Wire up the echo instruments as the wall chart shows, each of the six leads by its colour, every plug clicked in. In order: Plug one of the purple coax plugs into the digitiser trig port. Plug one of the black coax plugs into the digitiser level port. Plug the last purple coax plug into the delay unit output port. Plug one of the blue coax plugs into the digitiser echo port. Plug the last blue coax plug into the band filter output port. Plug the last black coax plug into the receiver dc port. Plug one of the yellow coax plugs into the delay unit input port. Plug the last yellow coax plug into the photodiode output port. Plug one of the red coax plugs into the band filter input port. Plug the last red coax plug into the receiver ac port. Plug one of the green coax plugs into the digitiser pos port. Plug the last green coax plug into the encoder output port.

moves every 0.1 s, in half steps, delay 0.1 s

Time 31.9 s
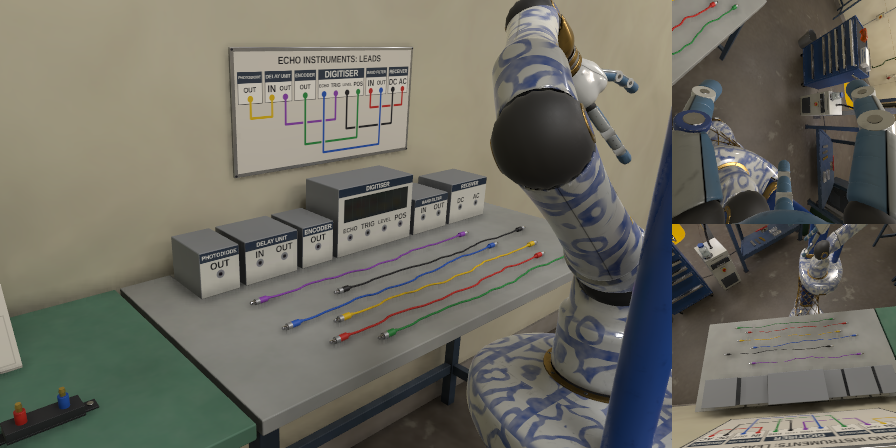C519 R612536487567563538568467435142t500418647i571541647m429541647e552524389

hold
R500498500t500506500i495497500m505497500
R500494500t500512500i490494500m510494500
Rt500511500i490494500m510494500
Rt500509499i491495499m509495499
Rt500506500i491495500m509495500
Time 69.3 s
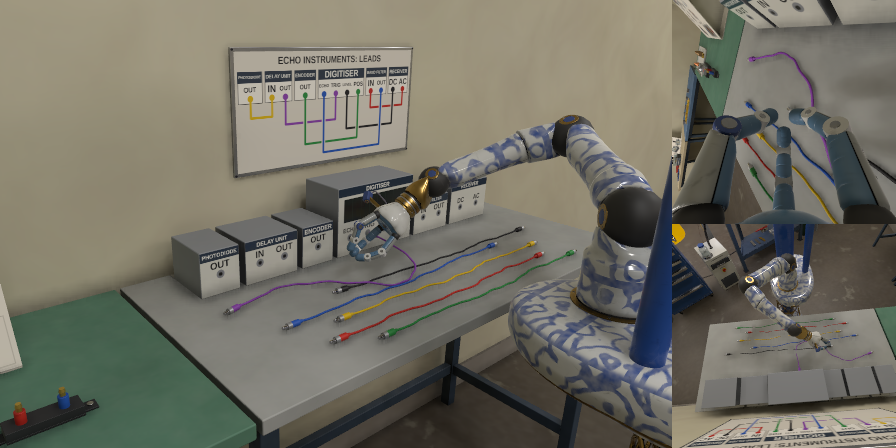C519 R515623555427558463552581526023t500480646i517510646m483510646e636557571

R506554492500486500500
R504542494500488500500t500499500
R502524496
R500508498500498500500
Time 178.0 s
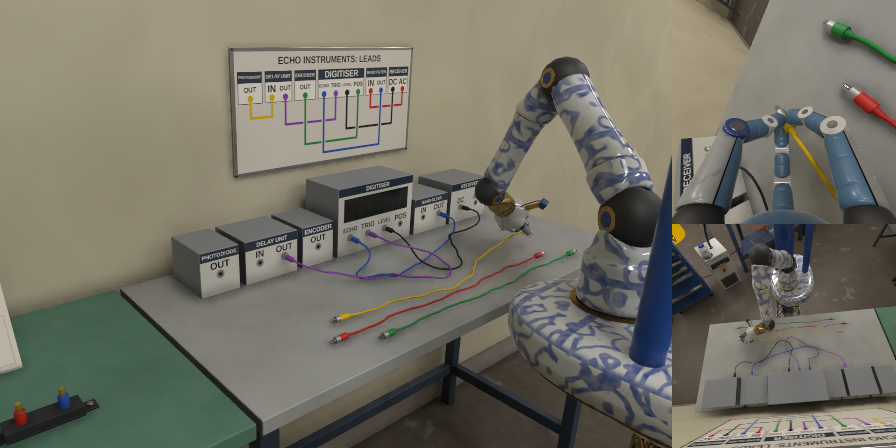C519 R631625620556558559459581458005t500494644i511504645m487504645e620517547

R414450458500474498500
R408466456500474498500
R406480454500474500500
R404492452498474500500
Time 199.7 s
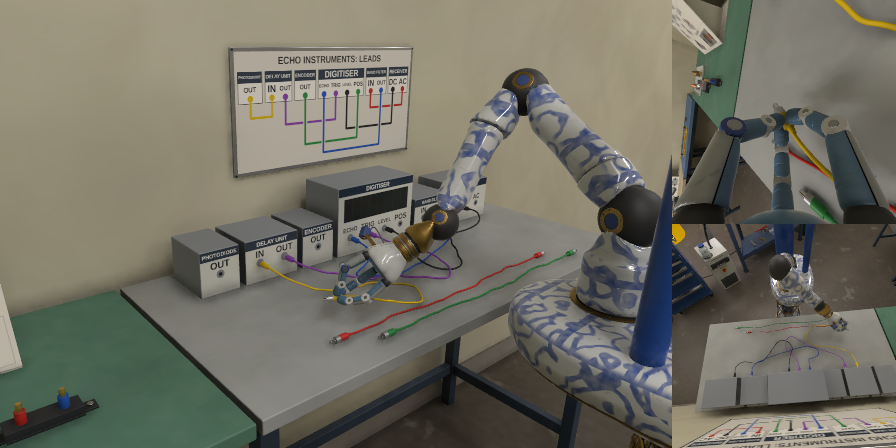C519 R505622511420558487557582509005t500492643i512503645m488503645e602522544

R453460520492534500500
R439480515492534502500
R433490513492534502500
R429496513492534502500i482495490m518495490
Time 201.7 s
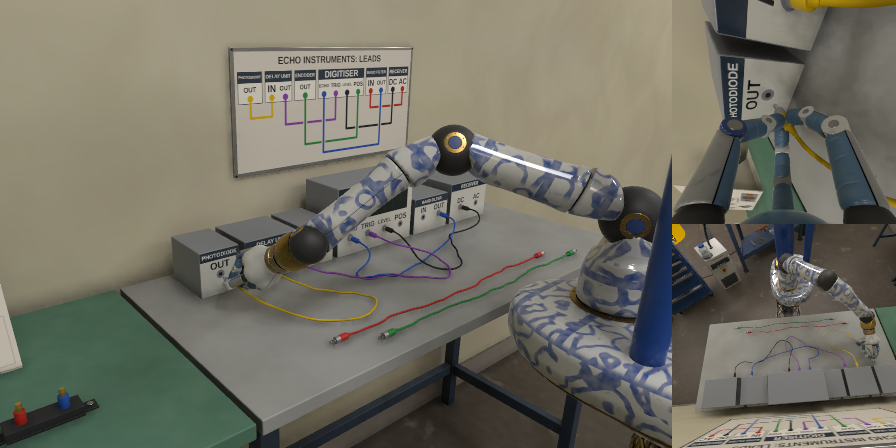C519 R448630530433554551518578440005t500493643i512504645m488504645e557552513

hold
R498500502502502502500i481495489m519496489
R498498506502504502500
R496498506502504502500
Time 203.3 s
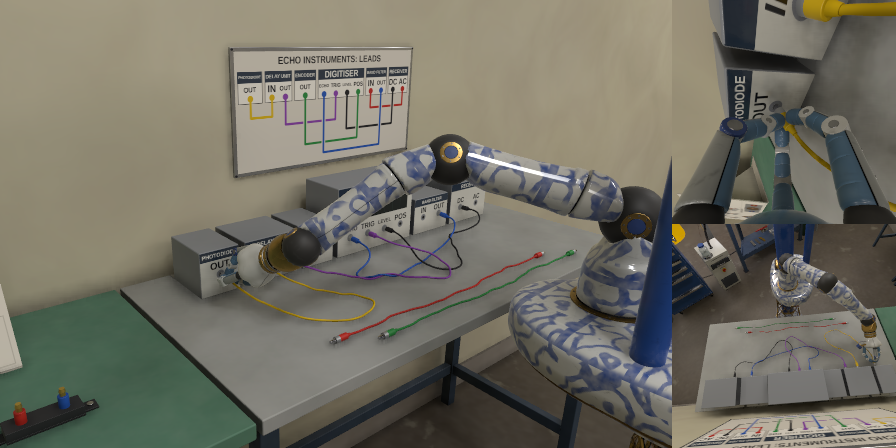C519 R445629534434551555513580442005t500493643i512504645m488504645e556557512

R496500504i481496489
hold
hold
Rt500503499
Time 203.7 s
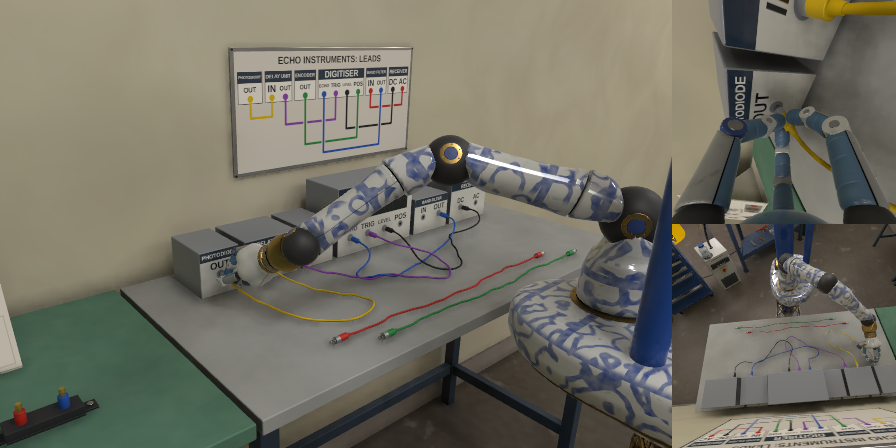C519 R445629534434551555514580442005t500493643i512505645m489504645e556557512

R498498504
R494498508m520496489
R491500512
R491500512m519496490
R489500517t500502499
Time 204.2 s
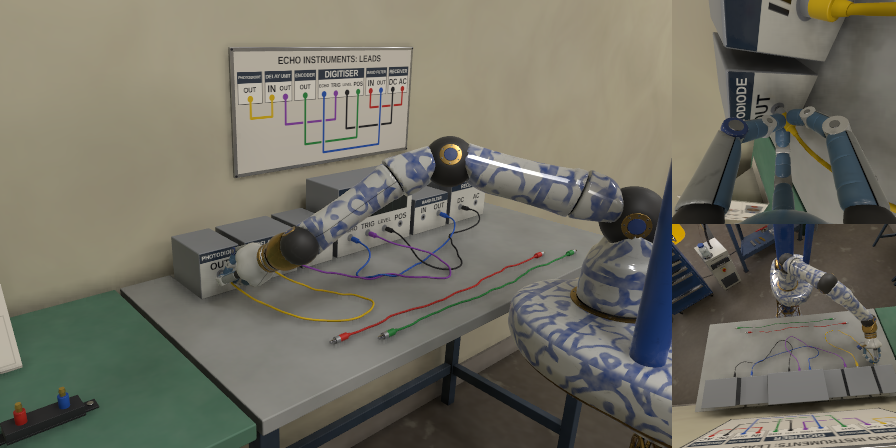C519 R444629535434551555514580442005t500494643i512506645m489505645e555558512

R487500519
R489500519502502502500t500501500
Rt500505497i484491491m516492491
R494502508
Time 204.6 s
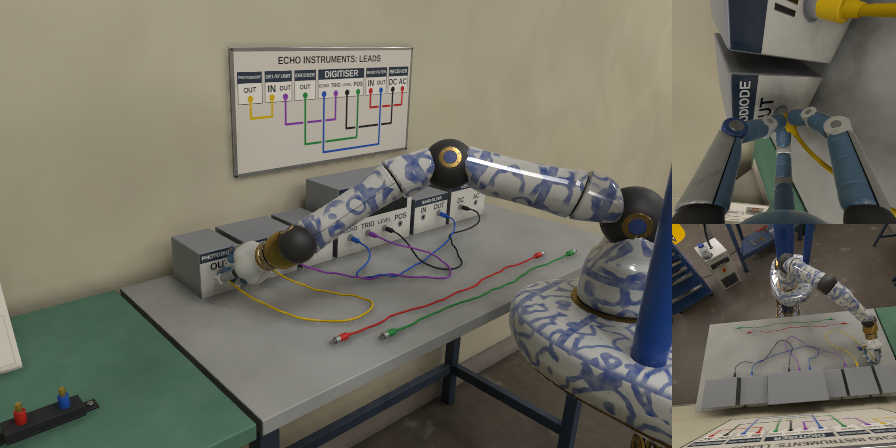C519 R443629536434551555513580442005t500495643i512506644m489506645e555559512

R498502504
R502502500i483493491
R504502498
R504502498
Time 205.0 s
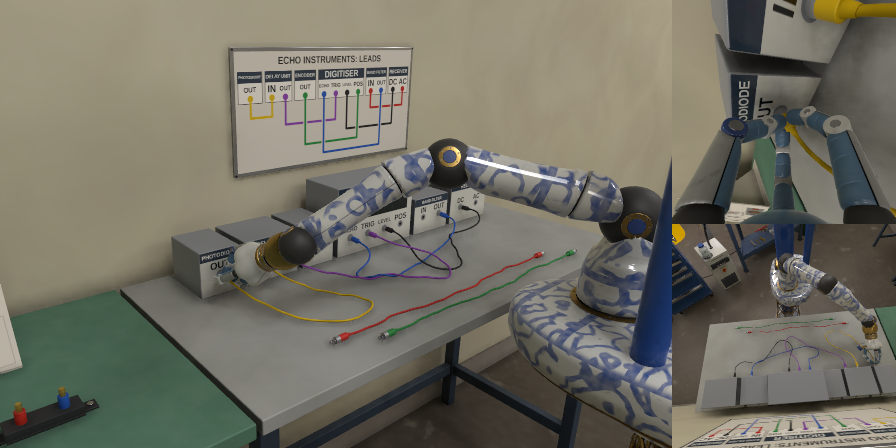C519 R443629536434550556513581442005t500494643i512505644m488504645e555558512

hold
R502500500t500506496i484495491
Rm517495490
hold
Rt500503498i491498496m509497496
Rt500500501i499500500m500500501
R508496492t500499500i501501500m499501500
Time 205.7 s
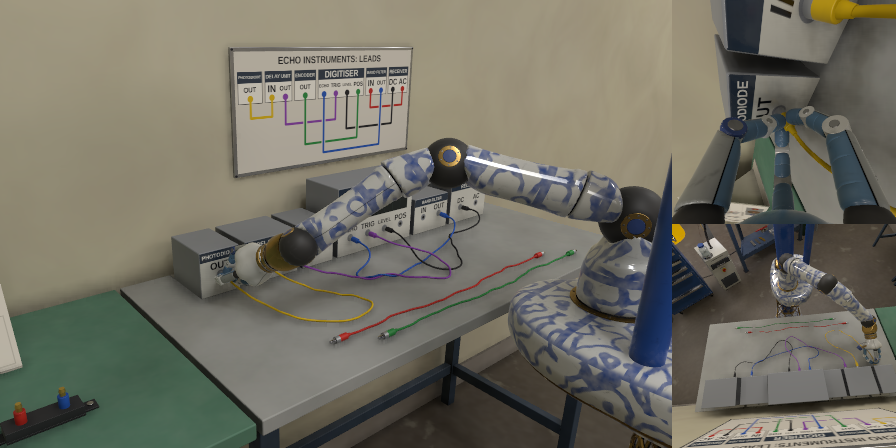C519 R443629536434550556513581442006t500493643i512504645m488504645e555558512

R515490481500498498500t500498500i501501500m499501500
R523474473502494498500t500498499i502501499m499502499
R529454469504486496500t500494501i503502500m497502500
R535440468508478494500t500489502i506505501m494505501
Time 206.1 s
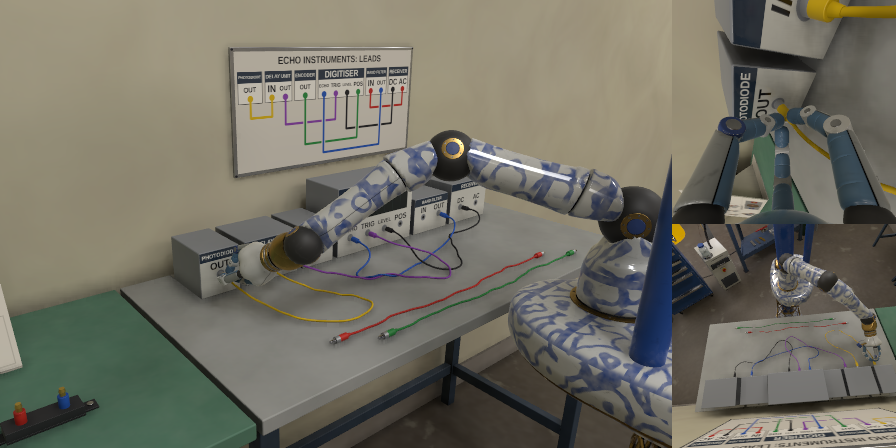C519 R447625531432550554516581444010t500491643i514505645m486505645e558549513

R541436470510470492500t500489503m495505501
R549446470508466492500t500492502i503504501
R557466475508464494500t500495502m498503501
R563482479506462494500i501502501
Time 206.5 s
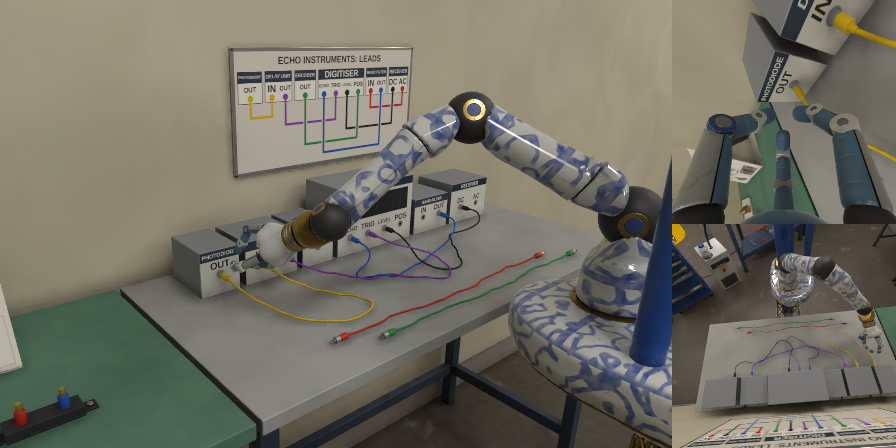C519 R457613524424550541531584455026t500479646i519510646m481510646e569531517

R569492481506462492500
R573500483506462492500
R573504481504462494500
R573504481504462496500
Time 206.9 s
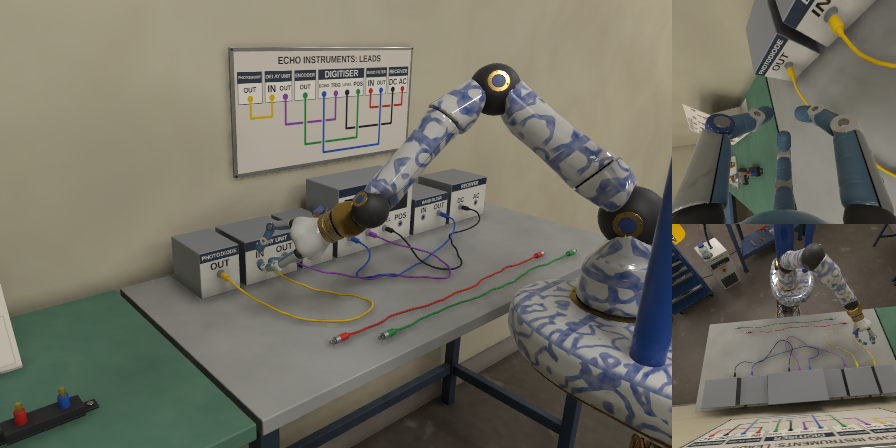C519 R471612518418553521546584470029t500477647i520511647m480511647e581522526

R573504483506460496500
R571504483506460496500
R571504483506462496500
R571504483506462498500
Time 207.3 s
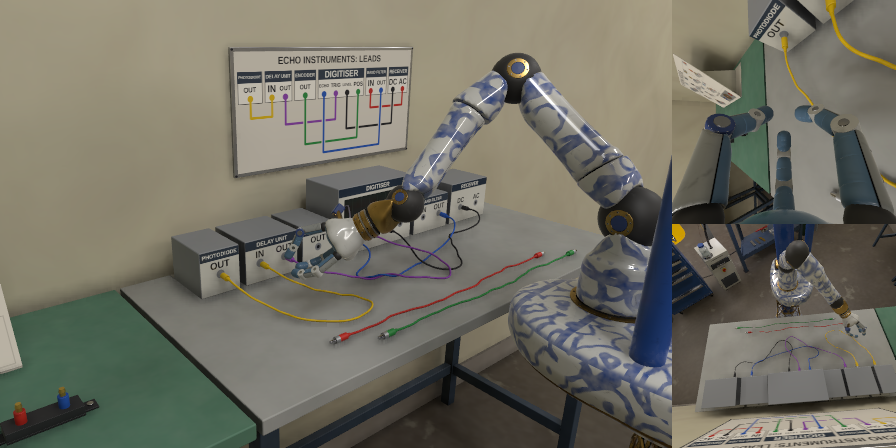C519 R487613513416555500554583488029t500477647i520511647m480511647e594520537

R571506481506460498500
R569504483506460498500
R569504483506460498500
R567508483504460498500
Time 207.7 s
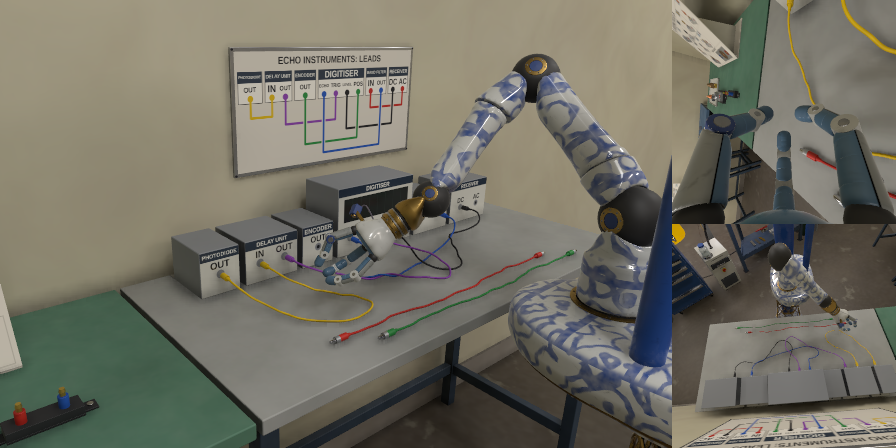C519 R503613509420557479556582508030t500477647i520511647m480511647e608522548

R563512481504460500500
R553522480504462500500
R539536478504462500500
R519550477502466500500
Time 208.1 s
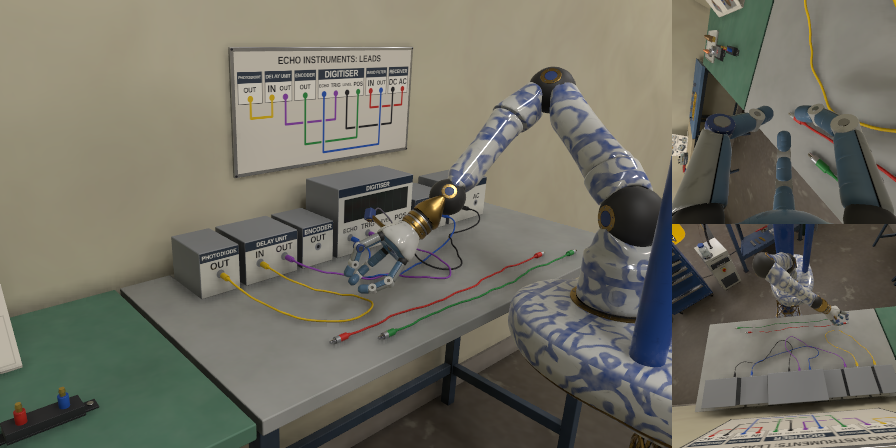C519 R516617503429558460552581527030t500477647i520511647m480511647e617533559

R499556480500476500500
R489552482500482500500
R487540489500488500500
R492526494500494500500
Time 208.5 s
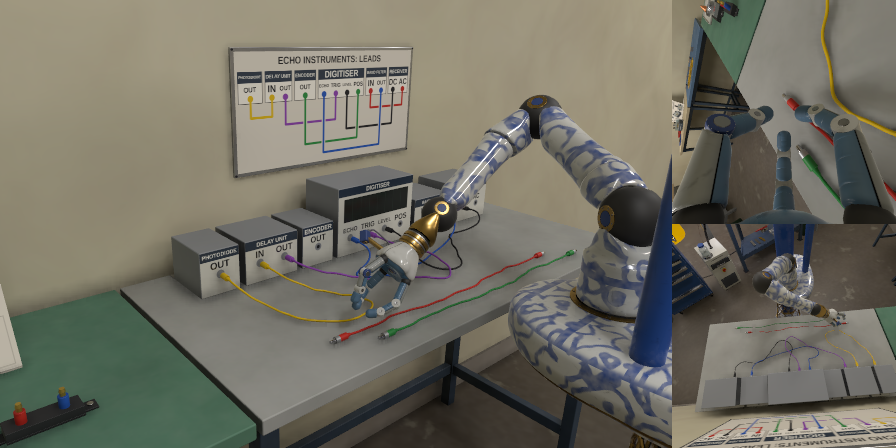C519 R516629499437558449546581536030t500477647i520511647m480511647e613547565

hold
R500502498
hold
hold
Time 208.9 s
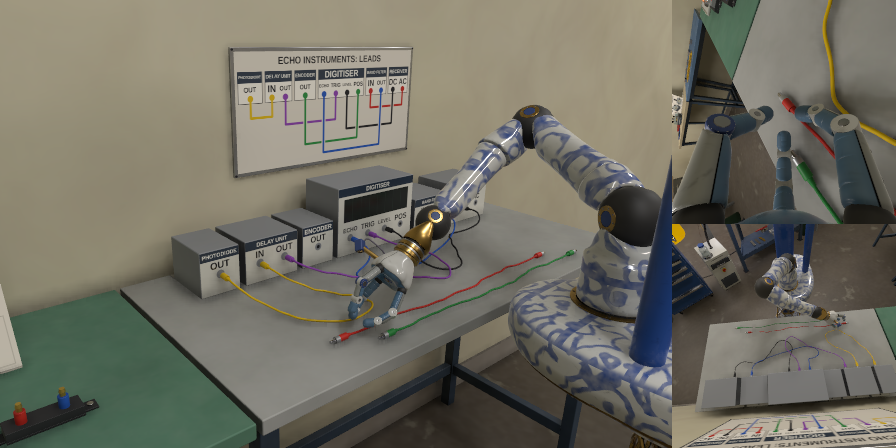C519 R515631498438558448545581537030t500477647i520511647m480511647e612548565

R498498498
R496500496
R494502494
R492502494
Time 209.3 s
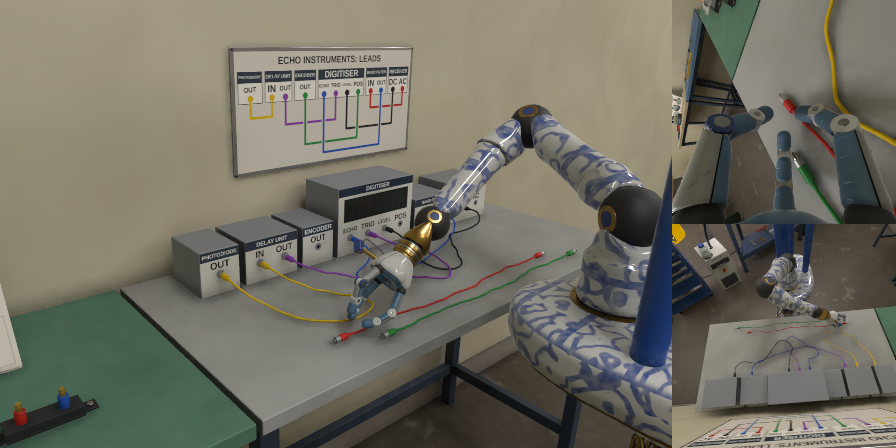C519 R514631497438558448545581537030t500477647i520511647m480511647e610548565

R492500494
R492500494502500500500
R492502494
R492502494
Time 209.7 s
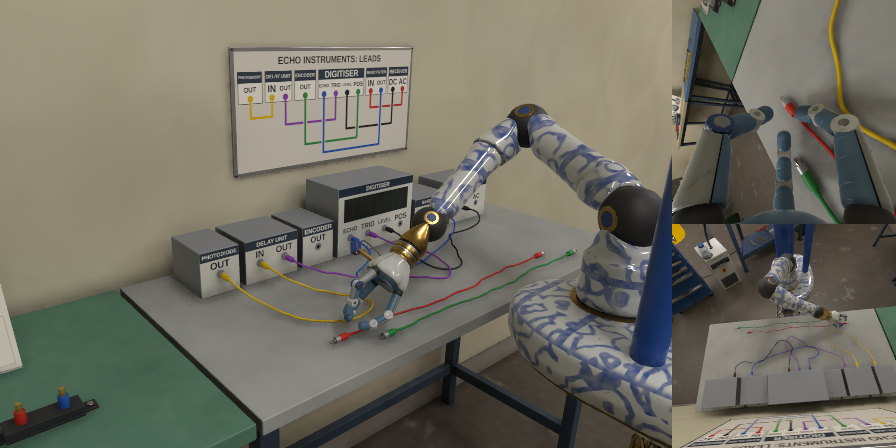C519 R512632496438559448545581538030t500477647i520511647m480511647e608548564

R492502494
R494502492
R494502492
R494504494
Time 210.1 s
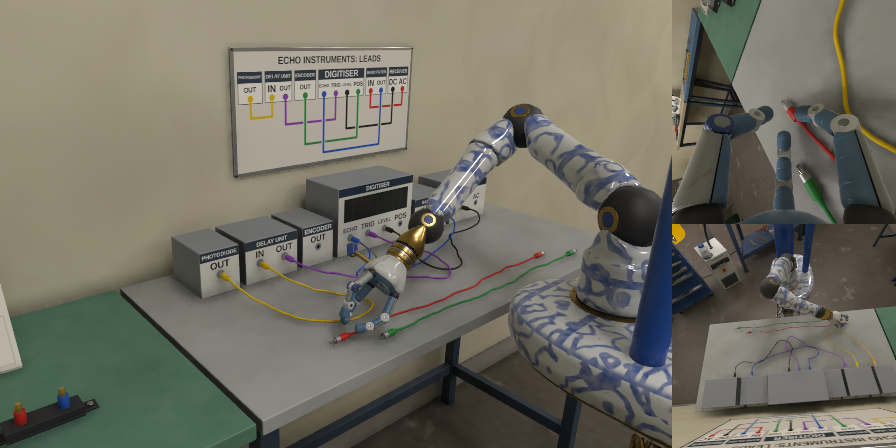C519 R510632495438559448545581538030t500477647i520511647m480511647e605548563

R494506494
R494506494
R494506496
R496508498
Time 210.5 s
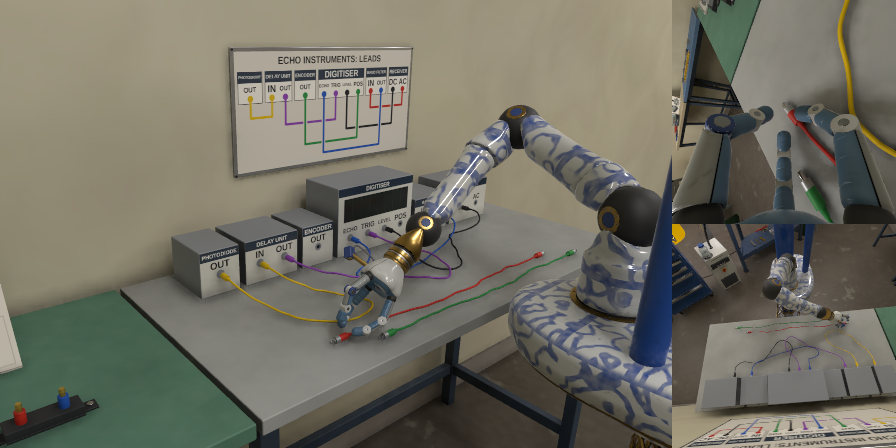C519 R509634493438559448545581538030t500477647i520511647m480511647e603549562

R496508496
R496508494
R496508496
R498508500
